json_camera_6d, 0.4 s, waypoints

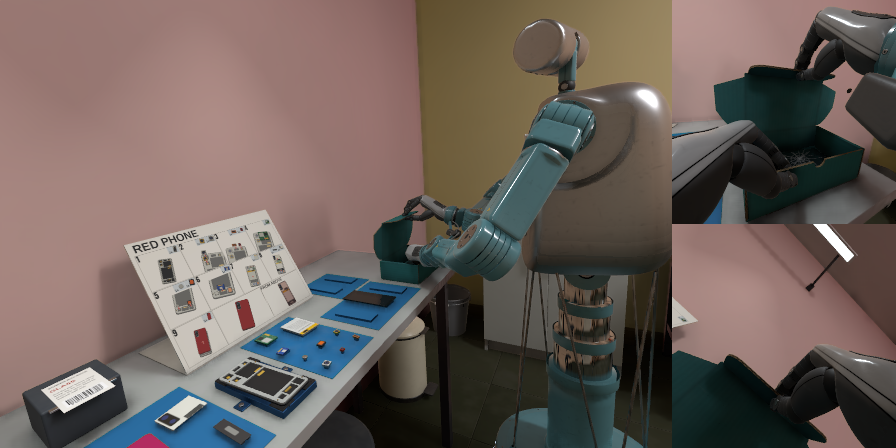R 244 -31 1229, -71 36 60, -41 -91 5, 0, tips 15 38 124, 19 51 125, 3 52 124. L 290 127 1170, 42 47 77, 78 25 -58, 0, tips 15 -39 124, 17 -52 125, 4 -50 125. Base. Camera 433, -9 -98 -19
{"right": {"position": [0.244, -0.031, 1.229], "rotation": [-0.567, 0.211, -0.796, -0.411, -0.910, 0.051], "gripper": 0.000, "thumb": [0.015, 0.038, 0.124], "index": [0.019, 0.051, 0.125], "middle": [0.003, 0.052, 0.124]}, "left": {"position": [0.290, 0.127, 1.170], "rotation": [0.469, -0.844, 0.262, 0.777, 0.253, -0.576], "gripper": 0.000, "thumb": [0.015, -0.039, 0.124], "index": [0.017, -0.052, 0.125], "middle": [0.004, -0.050, 0.125]}, "base": [0.000, 0.000, 0.000]}

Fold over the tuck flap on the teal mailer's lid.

{"right": {"position": [0.243, -0.024, 1.231], "rotation": [-0.568, 0.213, -0.795, -0.420, -0.906, 0.057], "gripper": 0.000, "thumb": [0.018, 0.061, 0.115], "index": [0.019, 0.037, 0.120], "middle": [0.005, 0.044, 0.120]}, "left": {"position": [0.289, 0.128, 1.170], "rotation": [0.468, -0.844, 0.262, 0.778, 0.253, -0.575], "gripper": 0.000, "thumb": [0.015, -0.061, 0.114], "index": [0.020, -0.034, 0.117], "middle": [0.005, -0.043, 0.121]}, "base": [0.000, 0.000, 0.000]}
